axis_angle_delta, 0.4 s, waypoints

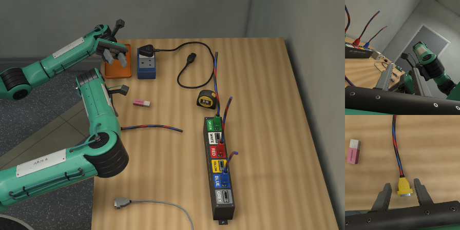R 624 -129 54, 28 -16 -95, -50 -87 0, 47. L 721 -13 191, -31 -92 24, -80 38 46, 40. Camera 27 -1163 1429, 42 51 -75, 79 -62 2

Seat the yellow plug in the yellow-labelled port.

right position: 0.0 -0.1 -4.0; rotation: 0.54 0.30 0.79 1.6
left position: 0.0 0.0 0.0
